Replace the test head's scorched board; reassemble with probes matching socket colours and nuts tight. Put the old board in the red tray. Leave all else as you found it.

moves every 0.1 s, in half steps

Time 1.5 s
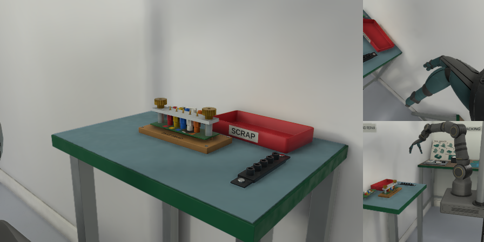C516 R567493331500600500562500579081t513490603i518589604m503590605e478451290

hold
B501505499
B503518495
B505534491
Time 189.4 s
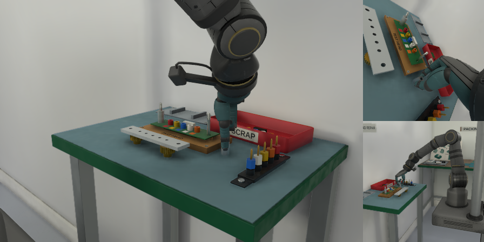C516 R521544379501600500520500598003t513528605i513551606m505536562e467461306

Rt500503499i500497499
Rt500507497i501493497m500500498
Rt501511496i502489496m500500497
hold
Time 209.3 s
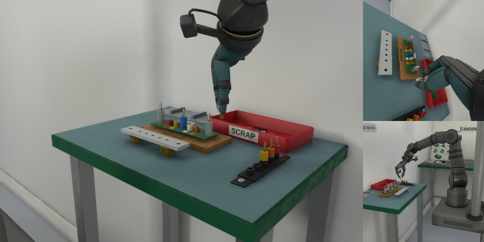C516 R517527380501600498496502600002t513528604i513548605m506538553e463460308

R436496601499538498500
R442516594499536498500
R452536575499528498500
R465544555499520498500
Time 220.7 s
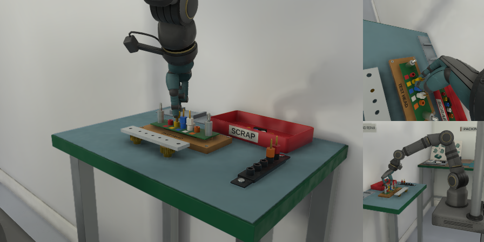C516 R499537405498599487519513597002t513528604i513547606m506537553e467462317

R502508499
R502510499t502515495
R502510499
R502512499
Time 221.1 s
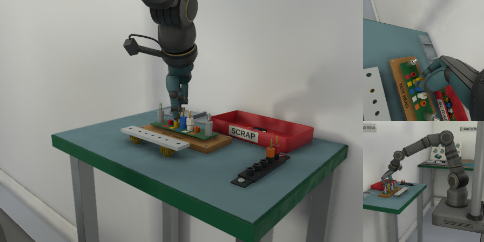C516 R499538405498599487519513597002t514528604i513547605m506537553e467462317

R502512499
R502512499
R502512499
hold
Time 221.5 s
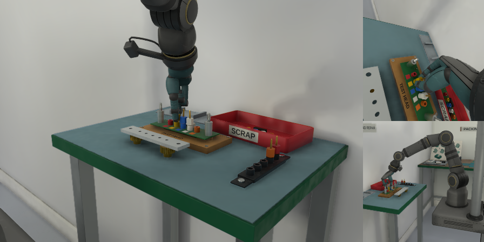C516 R499539405498599487519513597002t514528604i514547605m506537553e468462318

hold
hold
R500504500t501512496i502490496
R500500500t500504499i500497499
Rt500499500i500501500
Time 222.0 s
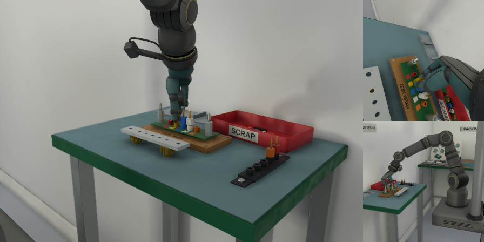C516 R499539405498599487519513597003t514527604i513547605m506537553e468462318

Rt500499500i500501500
Rt500499500i500502500
R502498499t500498500
R502486499t500495500i499507500m500500501
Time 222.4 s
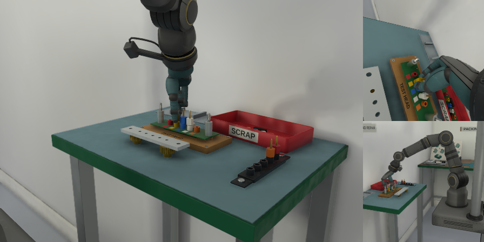C516 R499539405498599487519513597007t514524604i513550605m506537553e468462318

R502470499i499507500m500498503
R502446499t499498500m500499506
R503428496i500503500m500500504
R513430487502494499500m500500502
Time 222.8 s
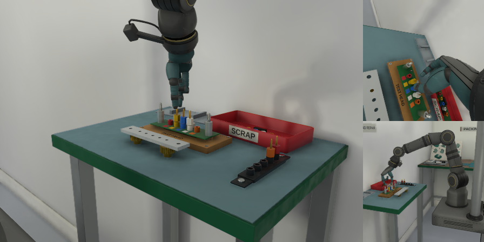C516 R499532405498599487519513597013t513521604i513556605m506536558e465461317

R527448473502488499500m500500502
R553476449504480500500e502498472
R572498429507472501500e517502467
R588512412508468503500m499500502e532506462
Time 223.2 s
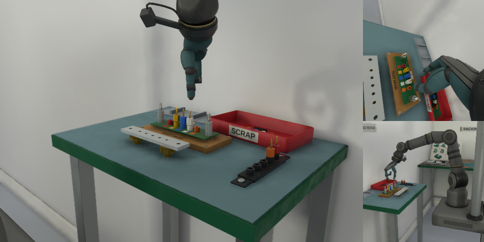C516 R508526396499599490507510599013t513521604i513557605m506536559e464460313

R593518404510464502500e545512460
R597520403510462502500m500500502e558520455
R597520403510462502500e566528454
R593518404509462500500e573536453
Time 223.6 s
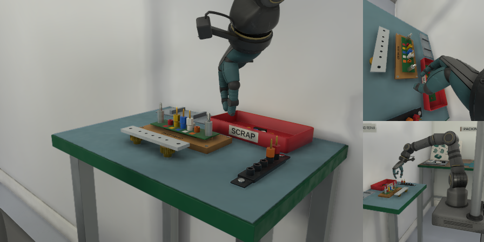C516 R524530380500600496486504599013t513521604i513557605m506536561e473463305

R590520411509466500500m500501501e570540456
R574524425506472499500
R556532446504478500500
R531544469
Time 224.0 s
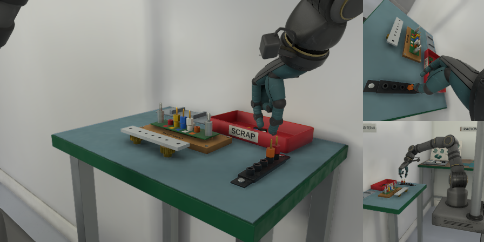C516 R536534368500600500470500595013t513521604i513557605m505537562e484469299

R515554486
R504550496
R502538499
R500520500500500500500
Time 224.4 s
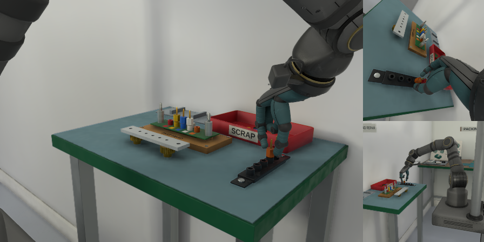C516 R537542366500600500468500595013t513521604i513557605m505537562e488473298

R500510500
hold
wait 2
Rt500502500i500499500
Rt500505500i500496500
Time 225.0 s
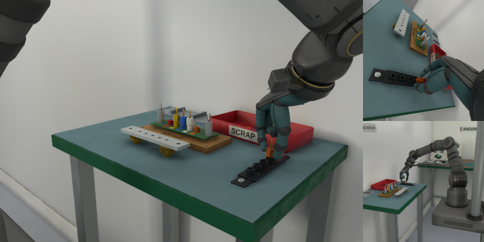C516 R537543366500600500468500595012t513522604i513557605m505537562e488473298

hold
Rt500504500i500496500
Rt500504500i500496500
Rt500504500i500496500
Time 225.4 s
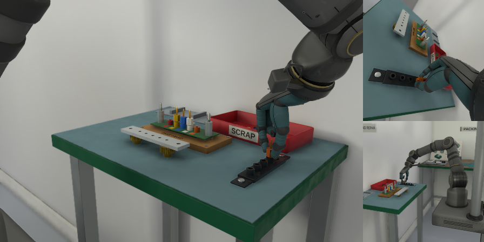C516 R537543366500600500468500595004t513528604i513552605m505537562e488473298

Rt499504500i500496500
Rt500501500i500499500
Rt501504498i501495498m500500499
Rt501508497i501492497m500500497
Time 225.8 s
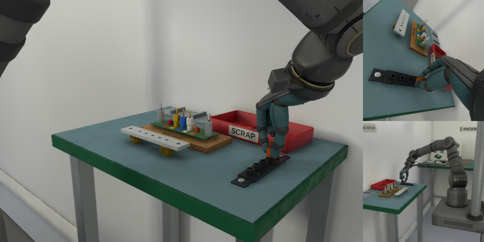C516 R537542366500600500468500595002t513529604i513550605m505537562e488473298

R500498500t501510497i502490497
R500494500m500500497
R500486500t501510497m500500497
R501478502
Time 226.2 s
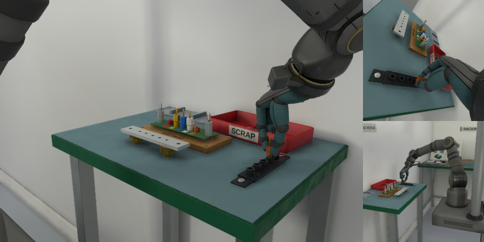C516 R537541366500600500468500595001t513530604i514550605m506537558e488473298

R497472504500502500500m500500497
R488470513498506501500
R475470526498514501500
R454468547497524499500m500500498
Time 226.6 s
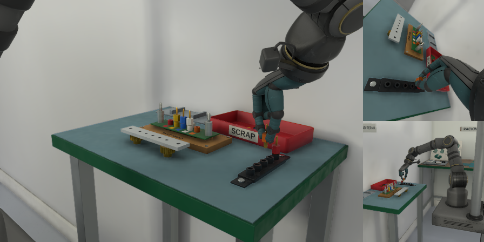C516 R534536369500600499473501596001t513530604i514550605m506537556e485470299

R436464565497532499500
R425460578496540500500
R421458584496544500500t502509497m500501498
R418458586496544500500
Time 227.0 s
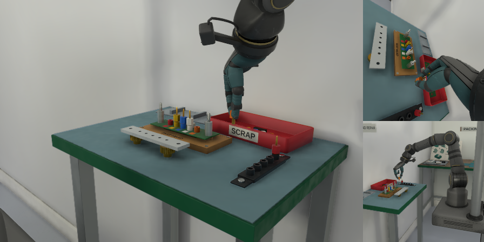C516 R522530382500600497496503600002t513530604i514550605m506538553e473463305

R420464582497542499500
R431486572497536499500
R444510559498530501500
R465534538498520501500
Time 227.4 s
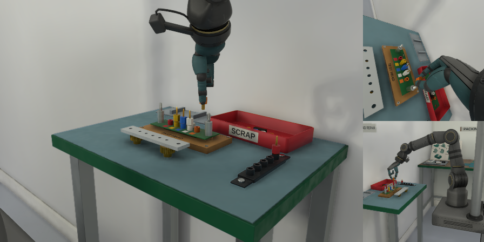C516 R511528394499600495516505599002t513530604i514550605m506538553e462460311

R481546521
R493544508500504500500
R499534503
R502520499
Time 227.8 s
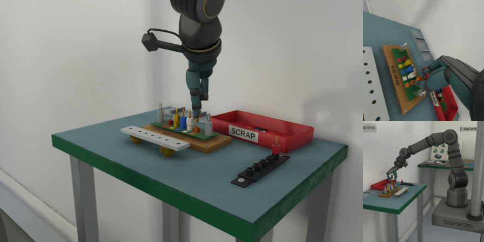C516 R509535395499600495519506598002t513530604i514550605m506538553e464460312

hold
R500502500
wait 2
R502500499504500500500
R501500497512500496500
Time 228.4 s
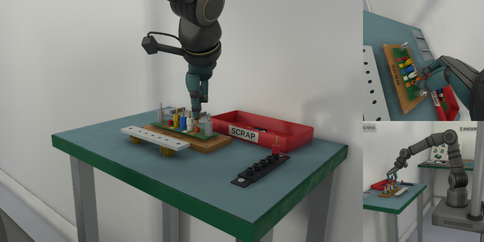C516 R509535395499600495519505598002t513530604i514550605m506538553e464460312

R500502496515500495500
R500504496
R501506497
R502508499
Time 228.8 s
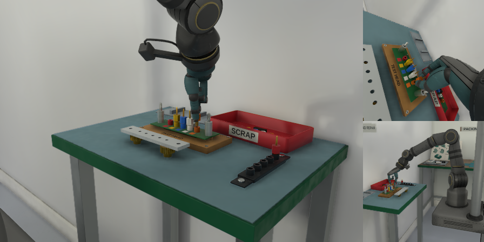C516 R509536395502600502519498598002t513530604i514550605m506538553e462459310

R503506501
R502506499
R502506499
hold
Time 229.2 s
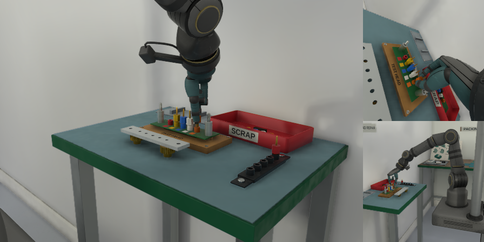C516 R509537395502600502519498598002t513530604i514550605m506538553e463460310

hold
hold
Rt503511497i501489496
R500504500t503513495i502486494
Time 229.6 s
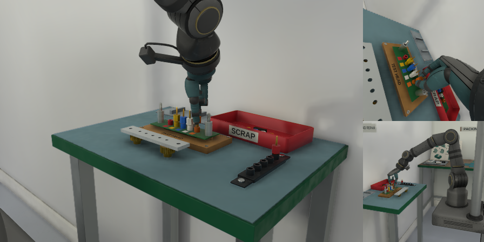C516 R509537395502600502519498598002t514530604i514550605m506538553e463460310

R500508500t503514495
R500510500t502515494i502485494
R502512499t502515495
R502514499
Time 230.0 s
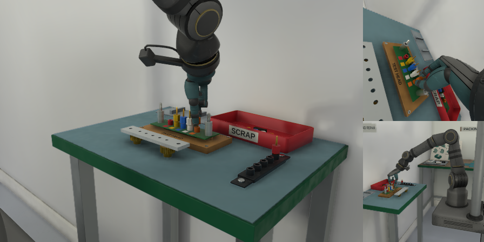C516 R509538395502600502519498598001t514530604i513549605m506538553e463460310

R502514499
hold
hold
hold
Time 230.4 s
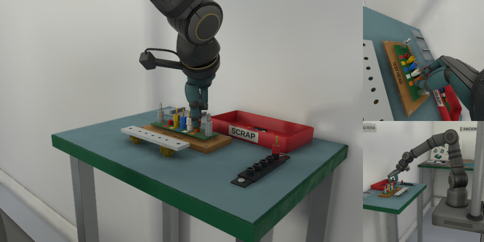C516 R509539395502600502520498598001t515530604i513549605m506538553e464460310

R500506500
hold
hold
R500502500t500508498i501492498
R502500499500500500500t500499500i500499500
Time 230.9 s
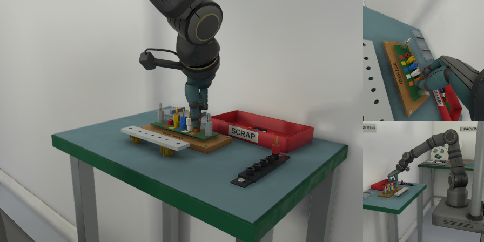C516 R509539395502600502520498598002t514530604i513550605m506538553e464460310

Ri500501500
Rt500498500i500501500
R500500500t500498500i500502500
R500498500t500498500i500502500
R500486500t500495500i500505500m500499504
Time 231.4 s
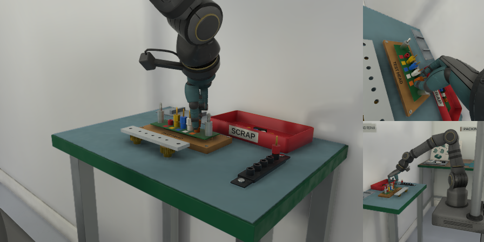C516 R509539395502600502520498598006t514527604i513552605m506538553e464460310

R502470499t499495500m500499503
R502448499m500499506
R504436498500498500500t499498500m500500505
R515444490500494500500m500500503
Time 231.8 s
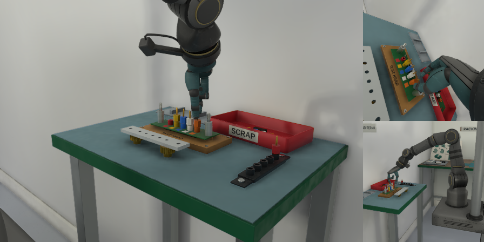C516 R509532395502600502519498598012t514522604i513556605m506537558e460459311

R530464479500486500500m500500502
R556488459498474501500m500500502e550510475
R576502442498464501500e582522463
R592512429498458501500m499500502
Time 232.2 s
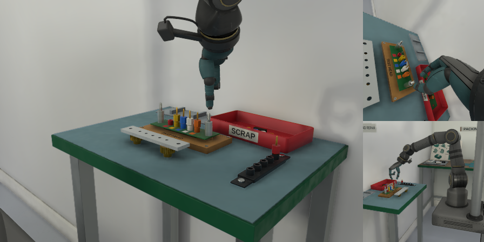C516 R516528389502600502507498600012t513522604i513557605m506537561e465460308

R599514424498454501500
R599516424498454501500m500500501
R594518429496456502500
R577524439496464502500
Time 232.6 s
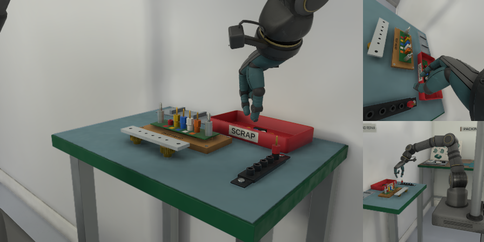C516 R533531376501600501480499598012t513522604i513557605m505537562e482468301

R558532455498474501500
R534544474500484500500
R516554488
R505550497
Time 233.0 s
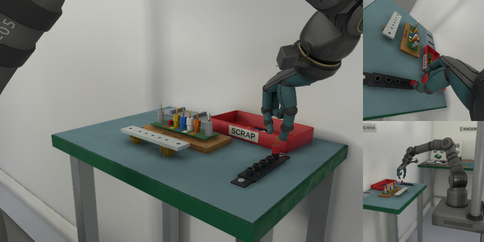C516 R540537370500600501468499595012t513522604i513557605m505537562e490475300

R500538500
hold
R500508500
hold
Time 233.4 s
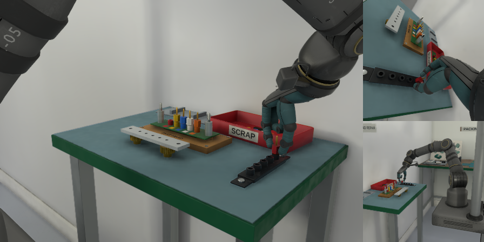C516 R540542370500600500468500595012t513522604i513557605m505537562e492476299

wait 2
Rt499503500i499497500
Rt500505500i500495500
Rt500505500i500495500
Rt500505500i501494500
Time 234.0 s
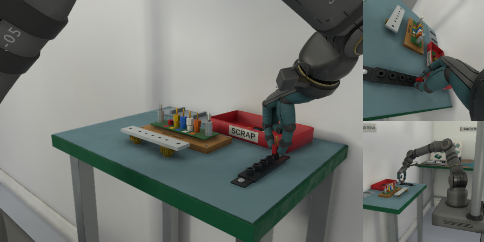C516 R540542370500600500468500595006t513526604i513553606m505537562e492476299

Rt500504500i501495500
Rt500504500i501494500
Rt500502499i500497499
Rt500506498i501493497m500500499
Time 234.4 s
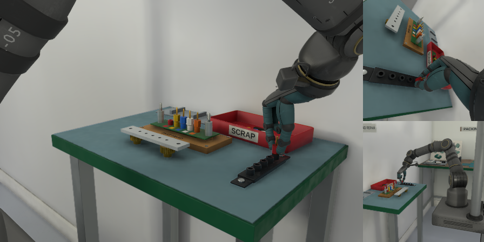C516 R540542370500600500468500595003t513528605i513550606m505537562e492476299

Rt501510496i502489495m500500497
Rt501511496
R500498500m500500497
R500492500m500500497
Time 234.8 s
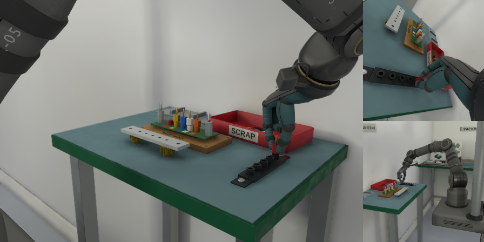C516 R540543370500600500468500595001t513529604i514549605m506537559e492476299

R500484500t501510497
R498476501m500500497
R496468504498502501500
R481466516498506501500
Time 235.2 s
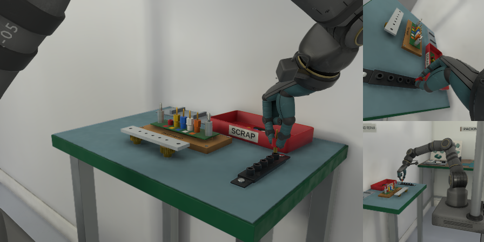C516 R540539370500600500469500595002t513529604i514549605m506537556e491475300

R462464532498512501500m500500498
R438462551498520501500
R419458567498528501500
R407454578498532501500m500501498
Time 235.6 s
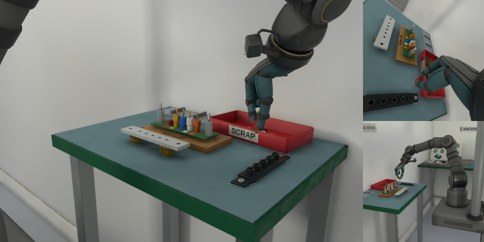C516 R533534376500600499476501597002t513529604i514549605m506537554e483469302

R402452582498532501500
R401450583498532501500
R402454582498534501500
R401466580498534501500
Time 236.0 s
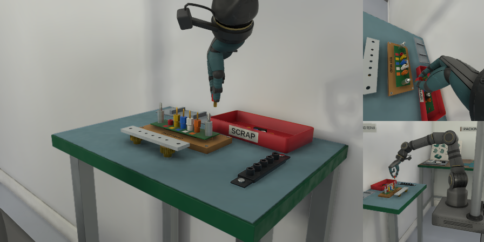C516 R517525390499600498495502600002t513529604i514549605m506538552e468461309

R403484579498532501500
R413514572498528501500
R427538561498524501500
R452556542500518500500
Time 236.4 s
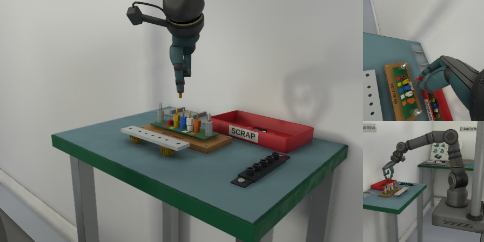C516 R499525404498600496515504599002t513529604i514549605m506538552e461460313

R472562525
R487554511500504500500
R497540504
R500520500t502510497i501490497
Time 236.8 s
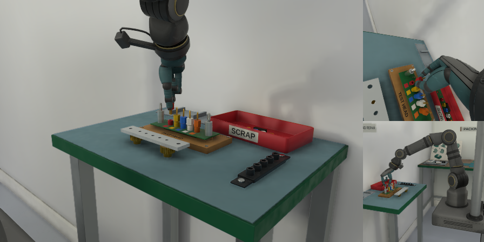C516 R496534407498600496519504598002t513529604i514549605m506538552e464460315

R502508499
hold
hold
hold
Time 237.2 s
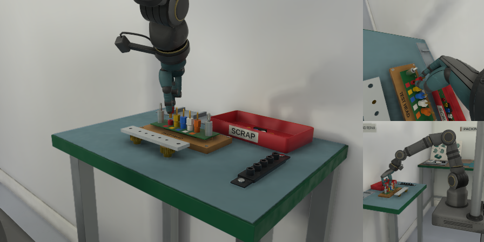C516 R496535407498600496519504598002t514529604i514549605m506538552e464461315

R502500499504500498500
R501502497504502496500
R501504497504502496500
R499506498
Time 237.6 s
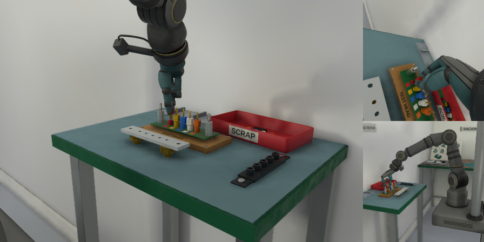C516 R496536407500600498520502598002t514529604i514549605m506538552e463460315

R500506500
R500506500
R502506499
R502506499
